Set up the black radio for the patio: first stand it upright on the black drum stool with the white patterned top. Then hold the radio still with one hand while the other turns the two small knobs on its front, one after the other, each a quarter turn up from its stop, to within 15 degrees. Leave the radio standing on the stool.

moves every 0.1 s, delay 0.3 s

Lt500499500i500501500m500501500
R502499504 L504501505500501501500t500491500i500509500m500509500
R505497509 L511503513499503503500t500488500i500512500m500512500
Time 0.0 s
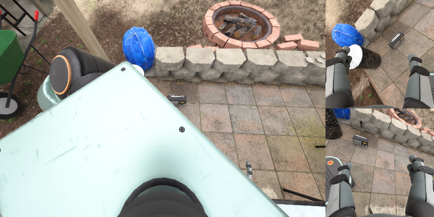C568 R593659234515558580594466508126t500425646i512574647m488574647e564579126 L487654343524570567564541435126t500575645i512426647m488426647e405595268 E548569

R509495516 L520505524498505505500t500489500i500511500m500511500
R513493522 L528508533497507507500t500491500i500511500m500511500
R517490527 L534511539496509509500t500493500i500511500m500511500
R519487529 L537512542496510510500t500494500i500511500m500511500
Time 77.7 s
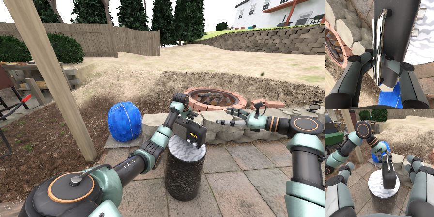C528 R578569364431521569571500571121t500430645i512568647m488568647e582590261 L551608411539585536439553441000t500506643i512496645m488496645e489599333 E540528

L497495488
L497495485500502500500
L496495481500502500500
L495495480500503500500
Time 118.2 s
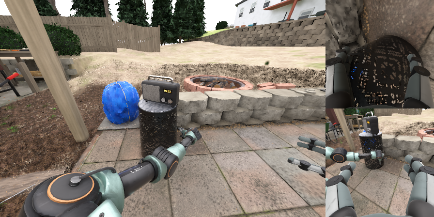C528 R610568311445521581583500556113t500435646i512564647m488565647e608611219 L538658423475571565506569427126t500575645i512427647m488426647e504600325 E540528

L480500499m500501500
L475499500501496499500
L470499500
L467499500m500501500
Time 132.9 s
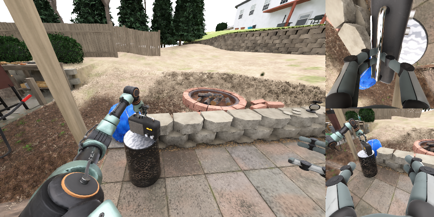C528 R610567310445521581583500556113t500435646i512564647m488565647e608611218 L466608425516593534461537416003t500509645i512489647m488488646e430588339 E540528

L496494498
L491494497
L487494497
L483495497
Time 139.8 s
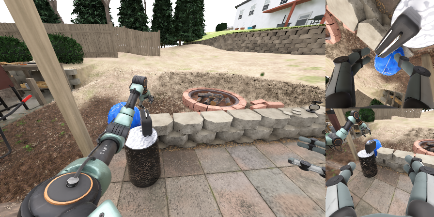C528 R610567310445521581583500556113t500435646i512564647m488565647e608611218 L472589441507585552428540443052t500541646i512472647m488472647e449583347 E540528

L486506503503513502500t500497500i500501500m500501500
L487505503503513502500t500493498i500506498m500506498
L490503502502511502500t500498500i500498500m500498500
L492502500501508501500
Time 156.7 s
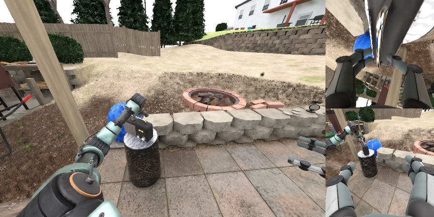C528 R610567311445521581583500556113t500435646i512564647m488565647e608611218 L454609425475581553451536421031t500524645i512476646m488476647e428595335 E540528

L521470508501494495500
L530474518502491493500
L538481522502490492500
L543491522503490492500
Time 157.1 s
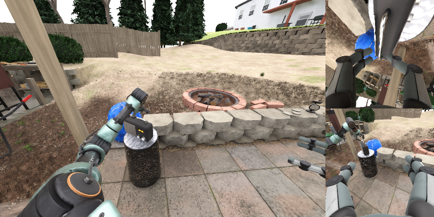C528 R610567311445521581583500556113t500435646i512564647m488565647e608611219 L458599422475581553453537420031t500525645i512476646m488476647e431593337 E540528

L545501520504490492500
L543513514504491494500
L542522510503492495500
L540530505503494496500
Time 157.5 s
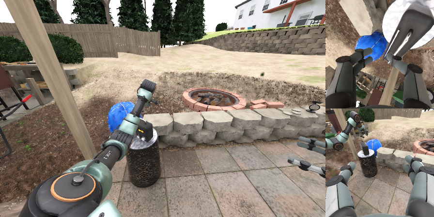C528 R610567311445521581583500556113t500435646i512564647m488565647e608611218 L473591430477583551468544416031t500525645i512476646m488476647e457592344 E540528

L536533502503495497500
L533537499502496498500
L531539497502497499500
L528541495502497500500
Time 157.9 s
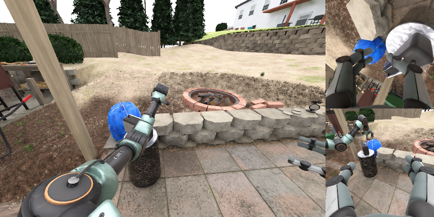C528 R609567310445521581583500556113t500435646i512564647m488565647e608611218 L490600435478582552482549415031t500524645i512476646m488476647e473592343 E540528

L526543494502497500500
L522543494502497501500
L520545492502498502500
L516547491502498503500
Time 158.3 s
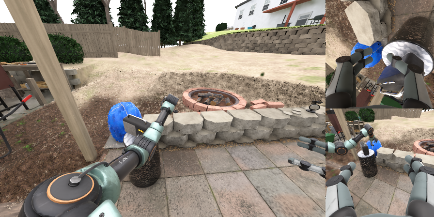C528 R609567310445521581583500556113t500435646i512564647m488565647e608611218 L504617434476581553488551415031t500525645i512476646m488476647e482597338 E540528

L511547491501497504500
L505549490501497505500
L500547489502497505500
L494545488502496504500
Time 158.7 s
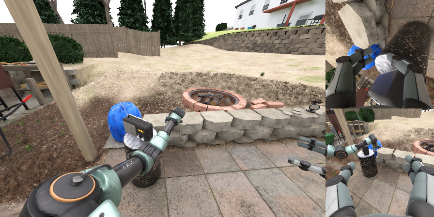C528 R609567310445521581583500556113t500435646i512564647m488565647e608611218 L512636432471579554489553416031t500525645i512476646m488476647e488602333 E540528

L492542489502496504500
L492533491501496502500
L494522494501497501500
L496509497
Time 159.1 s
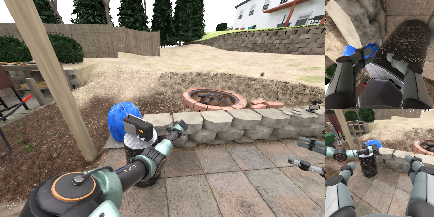C528 R609567310445521581583500556113t500435646i512564647m488565647e608611218 L513656428463576554490554417031t500525645i512476646m488476647e492605329 E540528

L498503498
hold
hold
hold
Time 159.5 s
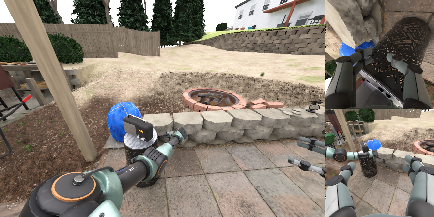C528 R609567310445521581583500556113t500435646i512564647m488565647e608611218 L510667425459574553492555417031t500525645i512476646m488476647e493604328 E540528

hold
R499500499 L499499499
R499503499e500504501 L499502499e501503500
R500507499e500508501 L499507499e501507500
R500511500e500512502 L500511499e501512500
R500514500e500516502 L500514499e501515501
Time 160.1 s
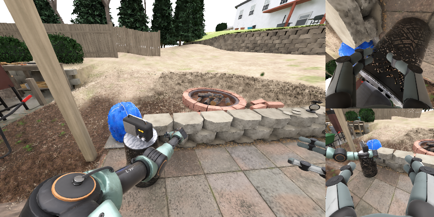C528 R609568310445521581583500556113t500435646i512564647m488565647e608611218 L510667425459574553492555417031t500525645i512476646m488476647e493604329 E540528

R499519499e500520501 L500518499e501519501
R499523499e499523500 L499522499e501520501
R499526499e498525499 L499526499e502518502
R499525500e498524499 L500525499e503516502
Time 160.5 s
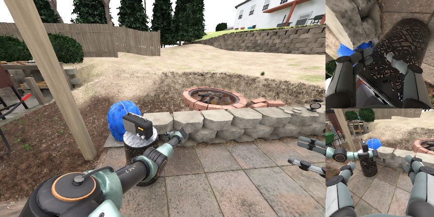C528 R610567311445521581583500556113t500435646i512564647m488565647e608610218 L510667425459574553492555417031t500525645i512476646m488476647e493603329 E540528

R499523499e499522500 L500522499e502518502
R500521499e500521501 L500520499e501520501
R500520499e500521501 L499520499e500521501
R500520500e500521502 L499520499e500520501
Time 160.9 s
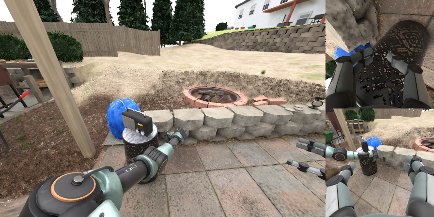C528 R609569311445521581583500556113t500435646i512564647m488565647e607611218 L510668425459574553492555417031t500525645i512476646m488476647e493603329 E540528

R499521500e499522501 L499520500e501519501
R499520499e500522501 L499520500e500521501
R499520499e500522501 L499520499e500521500
R500520499e500521501 L499520499e500521500
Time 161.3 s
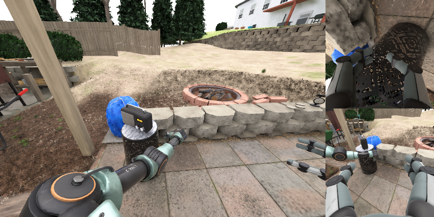C528 R610569311445521581583500556113t500435646i512564647m488565647e607611218 L510668425459574553492555417031t500525645i512476646m488476647e493602329 E540528

R500522500e499522501 L500521499e501520501
R500523500e499523501 L500522499e501520501
R499521499e499522501 L500521499e501521501
R499522499e500523500 L499521499e501521501
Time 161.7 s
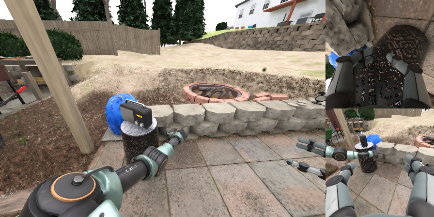C528 R610569310445521581583500556113t500435646i512564647m488565647e607611218 L510668425459574553492555417031t500525645i512476646m488476647e493602329 E540528

R499520499e500521501 L499520499e500521500
R500519500e500520502 L499518499e500520500
R500519500e500521501 L500519499e501519501
R500519499e500521501 L500519500e501520501
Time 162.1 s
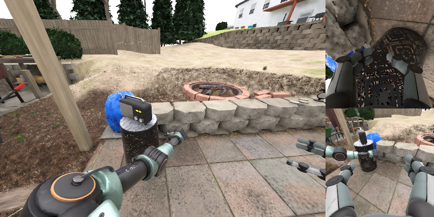C528 R609569310445521581583500556113t500435646i512564647m488565647e607611218 L510668425459574553492555417031t500525645i512476646m488476647e493602329 E540528

R499521499e500522501 L500521500e501521501
R499523499e499524500 L499522499e500522501
R499522500e499522501 L499521499e500521500
R500520500e500521501 L499520499e500520500
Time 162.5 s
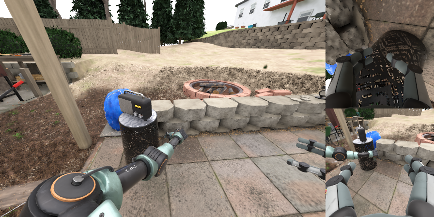C528 R610569310445521581583500556113t500435646i512564647m488565647e607611218 L510668425459574553492555417031t500525645i512476646m488476647e494602329 E540528

R500519500e500520501 L500520500e501519501
R500521499e500522501 L500521500e501521501
R499522499e500523500 L500521499e500522500
R499521499e500522500 L499520499e500522500
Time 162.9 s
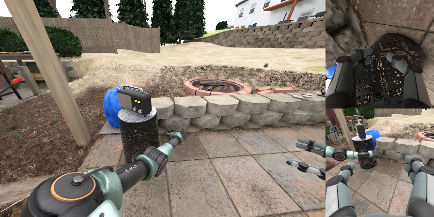C528 R610569311445521581583500556113t500435646i512564647m488565647e607611218 L510668425459574553492555417031t500525645i512476646m488476647e493602329 E540528

R500518500e500520502 L499518499e499523499
R500514500e502518503 L500514500e498525499
R499510500e501514503 L500510499e499519499
R499505499e500508501 L500505500e500508500
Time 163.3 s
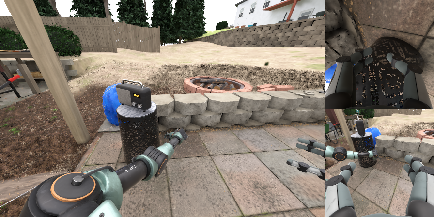C528 R609569310445521581583500556113t500435646i512564647m488565647e607611218 L510668425459574553492555417031t500525645i512476646m488476647e494602329 E540528

R500501499 Le500500501
hold
L499499499
hold
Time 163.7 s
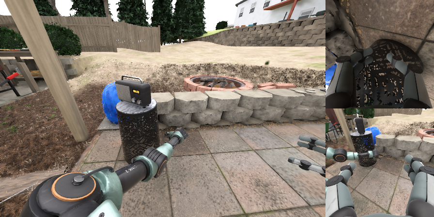C528 R609567310445521581583500556113t500435646i512564647m488565647e608611219 L510666425459574553492555417031t500525645i512476646m488476647e493604329 E540528

hold
Lt500506500i500494500m500494500
L498499500t500515500i500486500m500485500
L497499500500499500500t500522500i500478500m500478500
L496500500t500527500i500474500m500473500
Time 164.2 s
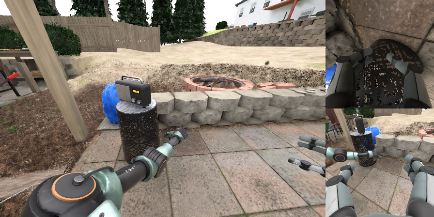C528 R610567311445521581583500556113t500435646i512564647m488565647e608611219 L510666425459574553492555417031t500525645i512476646m488476647e493605329 E540528

L496500499500499500500t500527500i500472500m500472500
L495500499500499500500t500528500i500472500m500472500
L494499500500498500500i500479500m500479499
L494499500500498500500t500512500i500486499m500487499
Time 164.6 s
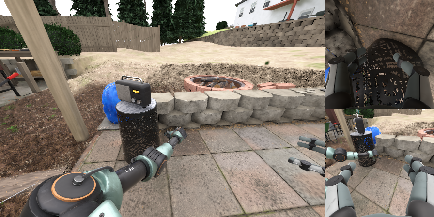C528 R610567311445521581583500556113t500435646i512564647m488565647e608611219 L509666426458574553493555417070t500545646i512457647m488457647e493604329 E540528

L494500500500498500500t500507499m500494499
L493500500i500498500
L493500500500498500500t500502499m500499500
L492500500
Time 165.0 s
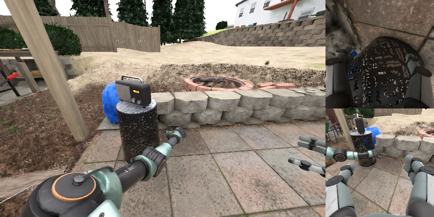C528 R610567311445521581583500556113t500435646i512564647m488565647e608611219 L507667426457574552495555417126t500572646i512428647m488429647e492605329 E540528

L493499501500498500500
L493500500
L495499500500499500500
L494500500500499500500
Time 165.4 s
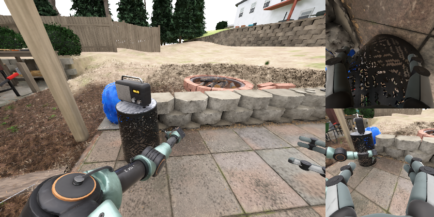C528 R610567311445521581583500556113t500435646i512564647m488565647e608611219 L504667426456574551497555417126t500575645i512426647m488426646e491605330 E540528

L495499500
L497499500500499500500
L498499500
L499498500
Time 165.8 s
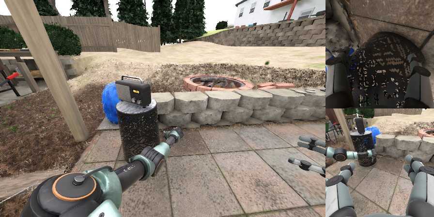C528 R610567311445521581583500556113t500435646i512564647m488565647e608611219 L502667426455574549498555416126t500575645i512426647m488426646e490605330 E540528

hold
hold
L497499500500499501500
L494499500500498501500
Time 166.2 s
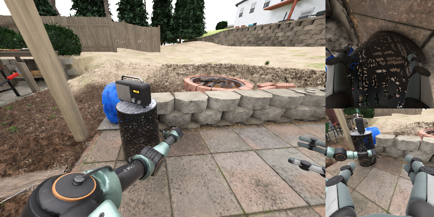C528 R610567311445521581583500556113t500435646i512564647m488565647e608611219 L501667426454574549499555416126t500575645i512426647m488426646e489605330 E540528

L492498501
L491499501500499500500
L488499501500499500500
L486499501500498500500
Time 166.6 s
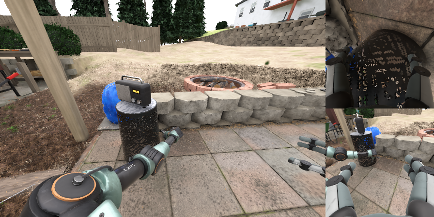C528 R610567311445521581583500556113t500435646i512564647m488565647e608611219 L500668426453574548500555416126t500575645i512426647m488426646e490604331 E540528

L481499502
L475499502500497501500t500499501
L468499502501496502500m500502501
L463499503501494501500t500496502m500504502
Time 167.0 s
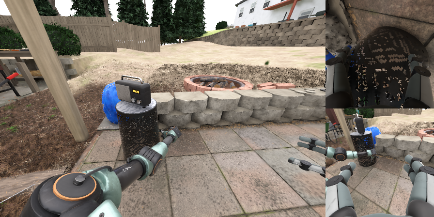C528 R610567311445521581583500556113t500435646i512564647m488565647e608611219 L497668427453574548501555416126t500576645i512426647m488425646e487605331 E540528

L462498503501494501500t500494503m500506503
L464498502502494501500t500493503m500508504
L465498501502494501500t500493503m500510504
R500499499 L465498501502494500500t500492503m500511504
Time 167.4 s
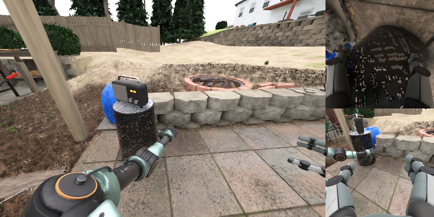C528 R609567311445521581583500556113t500435646i512564647m488565647e608611219 L489668428452574546502554416126t500579644i512426647m488421644e483608331 E540528

R500499499 L466498501502494500500t500492504m500513505
R500499499 L466498501502494501500t500491504m500514506
L466498500502493501500m500515506
L464498500t500490504m500517506
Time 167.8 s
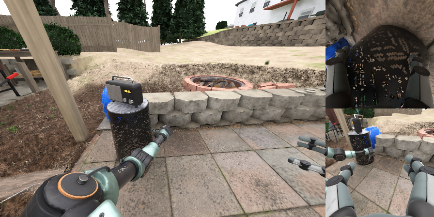C528 R609567311445521581583500556113t500435646i512564647m488565647e608611219 L480668429450575544505553415126t500578644i512426647m488419644e476610331 E540528

L465498499503494501500t500489504m500518506
L468498499503494501500m500519507
L471498498502494501500t500488504m500520507
L474498498t500487504m500521507
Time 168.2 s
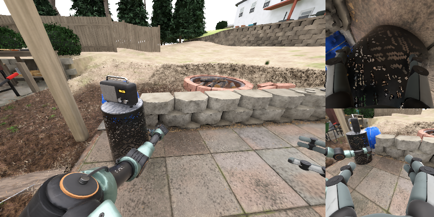C528 R610567311445521581583500556113t500435646i512564647m488565647e608611219 L470668429449575542508553416126t500578645i512426647m488420644e471610332 E540528

L477498498502495501500m500522507
L481498498t500487504m500523507
L488499498t500487504m500524507
L493499498503496500500t500486505m500524507
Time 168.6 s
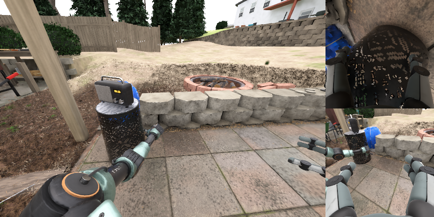C528 R610567311445521581583500556113t500435646i512564647m488565647e608611219 L463668429447575541510553416126t500578644i512426647m488421644e466611332 E540528

L495499498m500525507
hold
Lm500523506
hold
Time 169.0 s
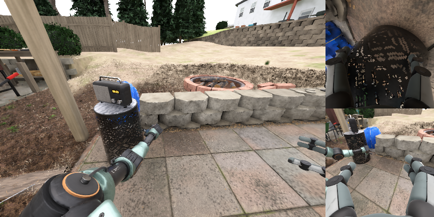C528 R610567311445521581583500556113t500435646i512564647m488565647e608611219 L461667429447574540511553416126t500575645i512426647m488424645e465611332 E540528

L494501498t500493502m500519505
Lt500496501m500517504
R499499500 Lt500498501m500514504
R499499500 L496501498t500501500m500512503
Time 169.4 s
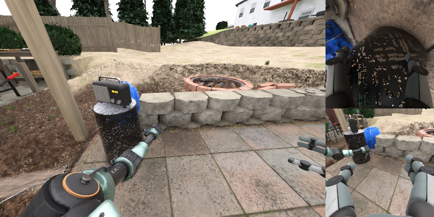C528 R610567311445521581583500556113t500435646i512564647m488565647e608611219 L461667429446574541512555417124t500569648i512426647m488430648e465611332 E540528

Lt500503500m500509503
Lt500505498m500506502
Lt500506498m500503502
Lt500506498m500501501
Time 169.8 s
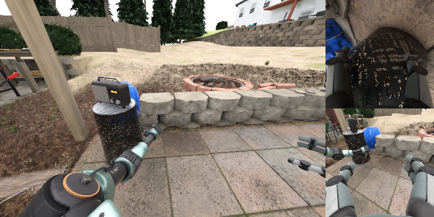C528 R610567311445521581583500556113t500435646i512564647m488565647e608611219 L460667429446573541512555418119t500567648i512426647m488435649e465612332 E540528

Lm500499500
Lt500502499m500498499
Lm500497498
Lm500496498
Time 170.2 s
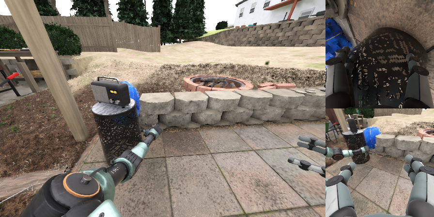C528 R610567311445521581583500556113t500435646i512564647m488565647e608611219 L460667429446573541513555418124t500572647i512426647m488436650e465612331 E540528

L498499500m500495498
L495498500500499500500m500494498
L491498499m500495498
R500499499 L486499498500499500500m500496498
L482499498500498500500m500497499
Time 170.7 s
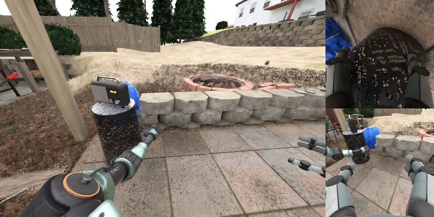C528 R610567311445521581583500556113t500435646i512564647m488565647e608611219 L460668429446574540513555418126t500575646i512426647m488432649e464612331 E540528

L476498497
L469498496500497501500
L466499496500497501500m500502501
L471498497501497501500
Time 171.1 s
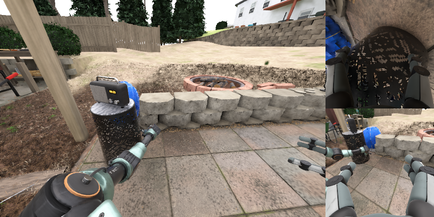C528 R610567311445521581583500556113t500435646i512564647m488565647e608611219 L457667429446574540514555417126t500576645i512426647m488425646e462612331 E540528

R501499498 L475498497501497501500t500498501m500503501
L476498497
L477499496500497500500m500504501
L478499496m500504502
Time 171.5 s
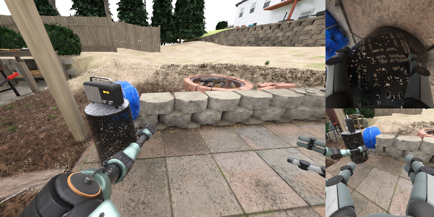C528 R609567311445521581583500556113t500435646i512564647m488565647e608611219 L447667428445574539516555418126t500576645i512426647m488423645e455613330 E540528

L481498497t500497501
L484498497m500505502
L487499498501498501500m500505502
L489499498t500497501m500506502
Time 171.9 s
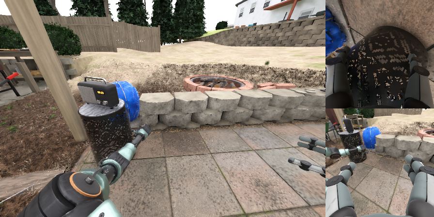C528 R610567310445521581583500556113t500435646i512564647m488565647e608611219 L439668427444574537518554418126t500576645i512426647m488423645e449613329 E540528

L493498499500498500500
L496499499t500496502
L501499500m500507503
L506499500
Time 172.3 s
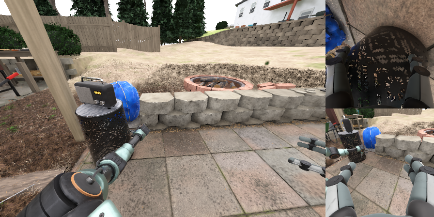C528 R610567311445521581583500556113t500435646i512564647m488565647e608611219 L436667426443574537518555418126t500576645i512426647m488424646e446613329 E540528

L511499501
R500499500 L513499501t500501499
Lt500502499m500498499
R500499499 L504498500m500496498
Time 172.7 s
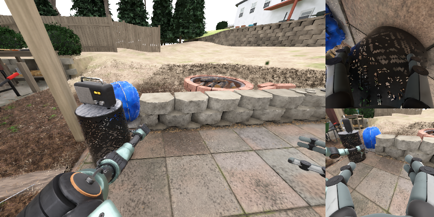C528 R610567311445521581583500556113t500435646i512564647m488565647e608611219 L436667426443574536519555418126t500573647i512426647m488427647e448613330 E540528

L501499500t500502499
L500499500m500497499
hold
R500496500e499497501 L500495499e500497500
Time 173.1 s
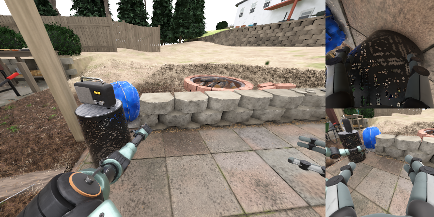C528 R610567311445521581583500556113t500435646i512564647m488565647e608611219 L440667427443574536519555418126t500574646i512426647m488429648e451612330 E540528

R500492500e499493501 L500491499e501493500
R500487499e499488500 L499487500e501488500
R500484499e499484500 L499484500e501484500
R500479499e500480500 L500479500e501480500
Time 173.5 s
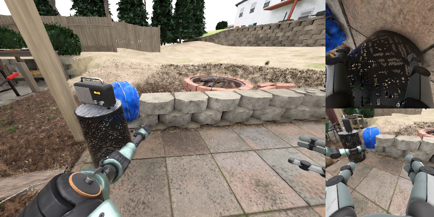C528 R610567311445521581583500556113t500435646i512564647m488565647e608611219 L440667427443574536519555418126t500575645i512426647m488426647e451612330 E540528

R500476499e500478501 L500475499e500479500
R500472499e501476503 L500471499e499478500
R500474499e501477502 L500473500e500478500
R500477500e500479501 L500477500e501479500
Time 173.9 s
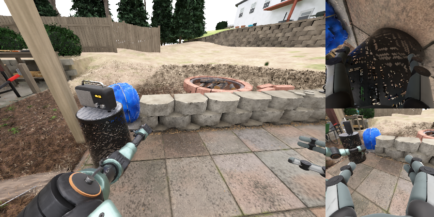C528 R610567311445521581583500556113t500435646i512564647m488565647e608611219 L440667427443574536519555419126t500575645i512426647m488426647e451612330 E540528

R500480500e499481500 L500480500e502480500
R499478499e499480501 L500478500e501479500
R499479499e499480500 L500478500e501479500
R500478499e499479500 L500477499e501479500
